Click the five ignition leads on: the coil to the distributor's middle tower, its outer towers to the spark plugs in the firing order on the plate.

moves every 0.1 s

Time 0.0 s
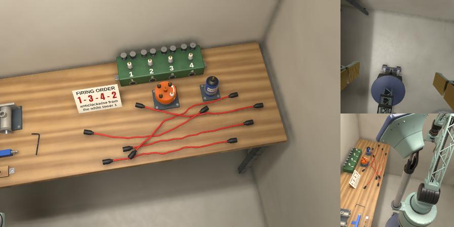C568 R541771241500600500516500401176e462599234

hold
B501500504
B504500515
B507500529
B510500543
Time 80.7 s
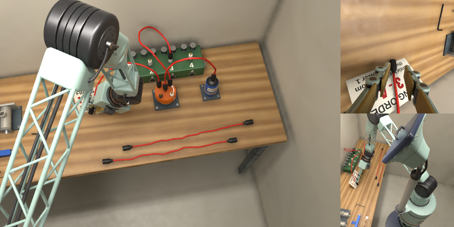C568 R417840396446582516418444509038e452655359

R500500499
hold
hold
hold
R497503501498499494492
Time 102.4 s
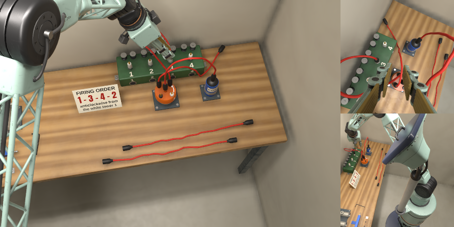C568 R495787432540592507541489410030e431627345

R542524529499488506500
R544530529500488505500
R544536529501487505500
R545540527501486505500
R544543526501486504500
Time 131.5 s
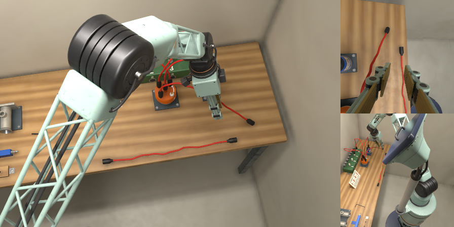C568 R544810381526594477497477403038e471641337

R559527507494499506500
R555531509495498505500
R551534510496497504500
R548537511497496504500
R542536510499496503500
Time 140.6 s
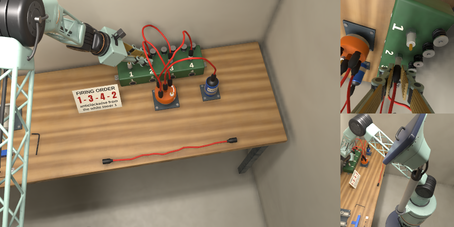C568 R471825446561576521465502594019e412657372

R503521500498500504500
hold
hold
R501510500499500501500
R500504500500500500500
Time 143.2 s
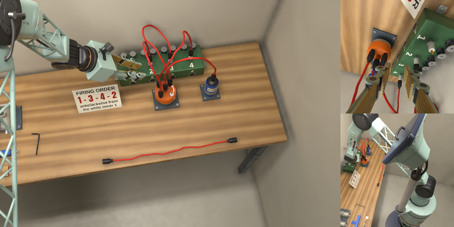C568 R464812421562575523463502593038e407638360

R519503443499502497500
R526506443498502496500
R534511449498503496500
R541513455498504495500
R548516462499504495500
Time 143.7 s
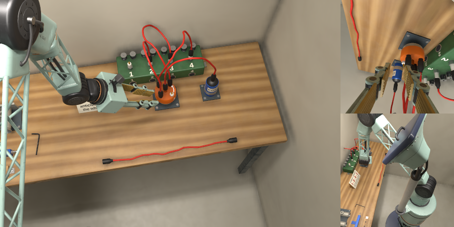C568 R479815393567571522465504594038e419639359

R552518468499504495500
R555519472500504495500
R555520477500504495500
R556520479501505495500
R558520481502505494500
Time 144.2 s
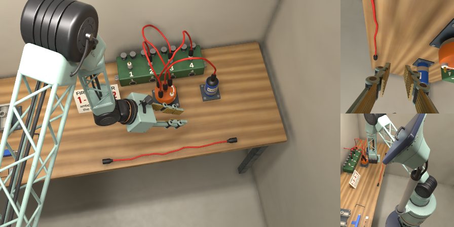C568 R508826378573566518472506596038e445652360

R558521482502504494500
R557521483503504495500
R556521484504504495500
R554519486504503495500
R548518487503503496500
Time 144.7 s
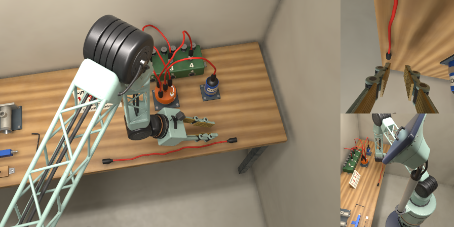C568 R539837369580559515479503598038e472669357

R542515487503503496500
R533512490502503497500
R525509492502502498500
R513505496501501498500
R504502499
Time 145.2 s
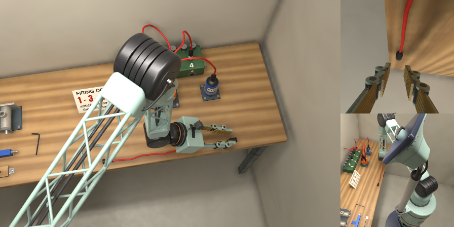C568 R555843364583555513484500599038e485678353

hold
hold
R504508501501501499500
R507516501
R508519502500500499500
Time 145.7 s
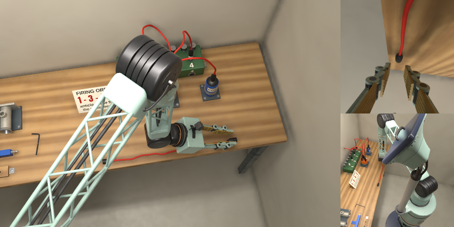C568 R556846364583554513485500599038e486682354

R507516501
R506513501
R505511501
R502506501
R501502500
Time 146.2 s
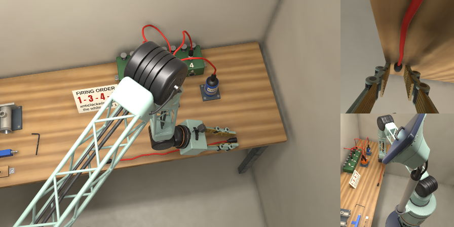C568 R559852365584553513485501599038e489689355

R500501500
R500501500500500500462
hold
hold
hold
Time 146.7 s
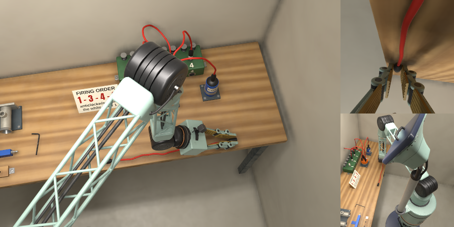C568 R559853365584553513485500599020e489690355

hold
hold
hold
hold
R500488501499503501500
R500476501497506502500
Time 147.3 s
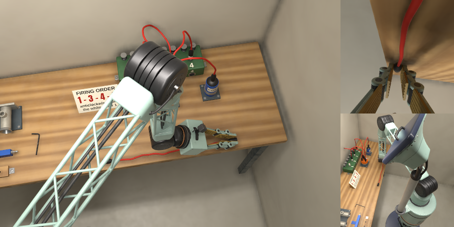C568 R560851365584553512486501599019e488688355

R498474502495510505500
R498480504494514507500
R497485506495516510500
R494486507498517512500
R493487508501516514500
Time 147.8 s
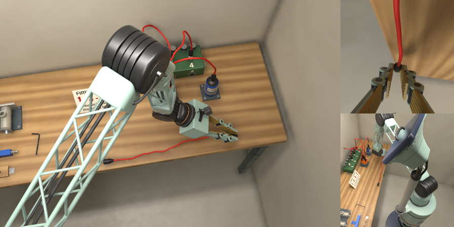C568 R558840367576564488509508599019e478671354

R492487509503514515500
R490486510505512515500
R488486510506511515500
R486485511507511515500
R484484512508511515500
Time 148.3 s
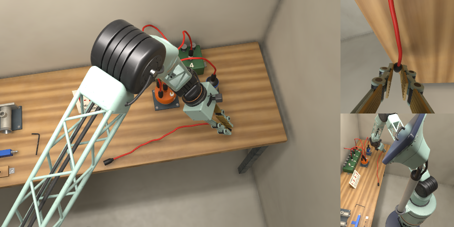C568 R552833372553582479531505595019e476658347

R482484514509510515500
R480485515509509514500
R478488516509508515500
R477489516509508515500
R476490516510508515500
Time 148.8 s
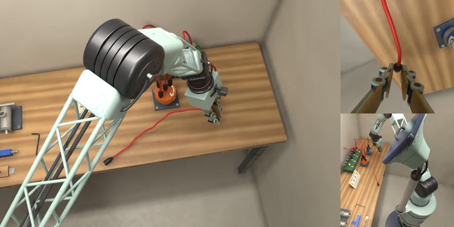C568 R540826381528595486546499589019e476648340

R474491517510508515500
R473491518510508516500
R472493519511508517500
R472494518511508517500
R472495517512508517500
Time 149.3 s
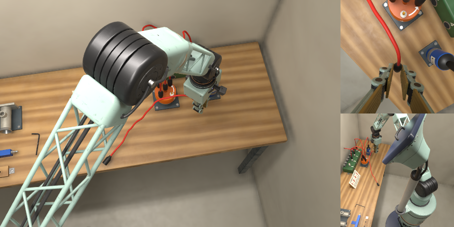C568 R526821391503600501559497581019e477643334

R471495517512508518500
R471496517513508518500
R471496518514508518500
R472496517514508517500
R475496515513508516500
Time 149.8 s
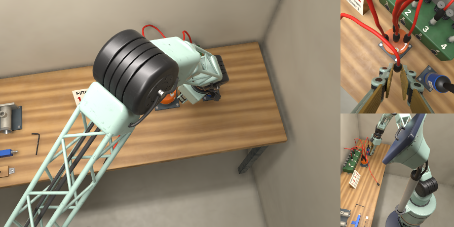C568 R510819401478594524571499571019e483643330

R477498513512507514500
R482499510510506511500
R486499508508504508500
R491499504505503505500
hold
